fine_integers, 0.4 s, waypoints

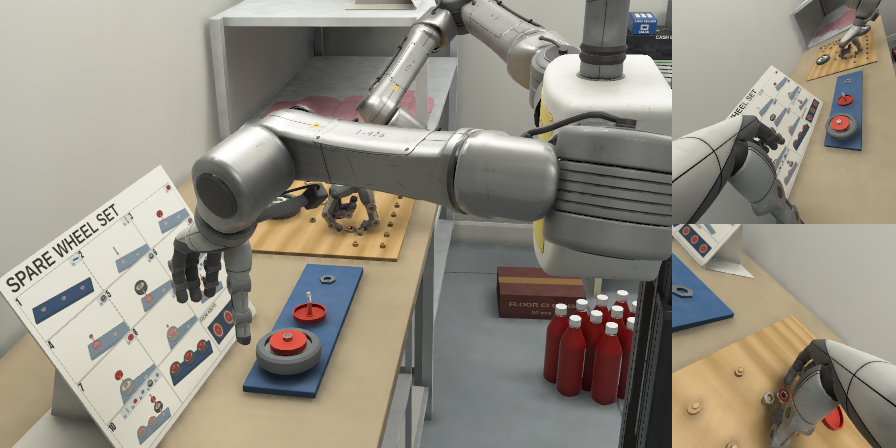R 490 -271 13, 2 0 -100, 98 21 2, 22, tips 15 23 122, 17 75 124, 7 47 80, -11 44 71. L 500 443 231, 0 0 -100, -71 70 0, 104, tips 9 10 133, 25 -112 135, 6 -113 135, -11 -113 131. Base. Camera 186 1227 708, 20 -89 -41, -98 -20 -4
49033,-27120,1321,19691,24341,200,2218,1506,2260,12249,1718,7529,12366,690,4667,8012,-1092,4351,7120,50040,44313,23139,-12101,28969,-71,10370,876,998,13307,2487,-11245,13485,648,-11258,13531,-1134,-11325,13128,0,0,0

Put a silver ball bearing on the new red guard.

49020,-27139,1188,19680,24326,220,1534,1570,2768,12202,1824,7092,12257,690,4669,7751,-1093,4355,6864,50072,44284,23125,-12101,28975,-48,10370,876,998,13307,2488,-11245,13485,650,-11258,13531,-1132,-11325,13128,1,-18,-2
